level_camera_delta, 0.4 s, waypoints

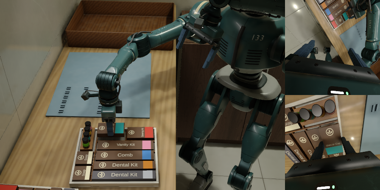R -121 889 935, 0 100 0, -1 0 100, 57. L 163 607 980, -32 95 -6, -66 -17 73, 110. Base. Camera 956, 0 62 78, 100 0 0

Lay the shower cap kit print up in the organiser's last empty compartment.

R500506500500500500498 L500500500
